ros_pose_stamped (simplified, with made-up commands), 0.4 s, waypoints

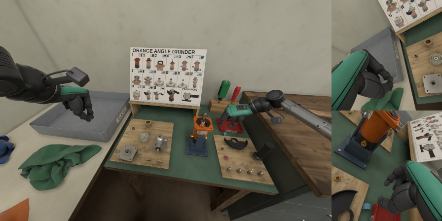R 557 -315 85, 11 11 -99, 24 96 13, 15, tips 15 26 124, 15 68 126, 7 43 75, -10 40 66, -22 39 60. L 427 254 263, 1 0 -100, -99 -12 -1, 0, tips 14 -38 123, 19 -49 125, 7 -44 68, -10 -41 61, -22 -40 55. Base. Head 0 31. Camera 154 0 516, 77 0 -64, 0 -100 0
right_pose: {position: {x: 0.5569, y: -0.3149, z: 0.0847}, orientation: {x: 0.124, y: 0.989, z: 0.060, w: 0.047}}
right_gripper: {position: 0.0147}
right_thumb: {thumb_x: 0.0151, thumb_y: 0.0260, thumb_z: 0.1242}
right_index: {index_x: 0.0153, index_y: 0.0680, index_z: 0.1258}
right_middle: {middle_x: 0.0066, middle_y: 0.0433, middle_z: 0.0746}
right_ring: {ring_x: -0.0100, ring_y: 0.0402, ring_z: 0.0659}
right_little: {little_x: -0.0216, little_y: 0.0388, little_z: 0.0597}
left_pose: {position: {x: 0.4266, y: 0.2538, z: 0.2628}, orientation: {x: -0.749, y: 0.663, z: -0.004, w: 0.001}}
left_gripper: {position: 0.0000}
left_thumb: {thumb_x: 0.0143, thumb_y: -0.0384, thumb_z: 0.1230}
left_index: {index_x: 0.0186, index_y: -0.0494, index_z: 0.1251}
left_middle: {middle_x: 0.0066, middle_y: -0.0442, middle_z: 0.0678}
left_ring: {ring_x: -0.0098, ring_y: -0.0410, ring_z: 0.0606}
left_little: {little_x: -0.0216, little_y: -0.0404, little_z: 0.0553}
base: {forward: 0.0000, left: 0.0000, turn_left: 0.000}
head: {pan: 0.000, tilt: 0.549}

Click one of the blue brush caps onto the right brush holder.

right_pose: {position: {x: 0.5589, y: -0.3358, z: 0.0353}, orientation: {x: -0.008, y: 0.999, z: 0.000, w: 0.046}}
right_gripper: {position: 0.0143}
right_thumb: {thumb_x: 0.0151, thumb_y: 0.0259, thumb_z: 0.1246}
right_index: {index_x: 0.0152, index_y: 0.0682, index_z: 0.1258}
right_ring: {ring_x: -0.0101, ring_y: 0.0402, ring_z: 0.0662}
right_little: {little_x: -0.0209, little_y: 0.0389, little_z: 0.0592}
left_pose: {position: {x: 0.4265, y: 0.2538, z: 0.2627}, orientation: {x: -0.749, y: 0.663, z: -0.004, w: 0.000}}
left_thumb: {thumb_x: 0.0144, thumb_y: -0.0419, thumb_z: 0.1222}
left_index: {index_x: 0.0184, index_y: -0.0513, index_z: 0.1250}
left_middle: {middle_x: 0.0067, middle_y: -0.0442, middle_z: 0.0679}
left_ring: {ring_x: -0.0099, ring_y: -0.0410, ring_z: 0.0605}
left_little: {little_x: -0.0212, little_y: -0.0405, little_z: 0.0549}
base: {forward: 0.0000, left: 0.0002, turn_left: 0.000}
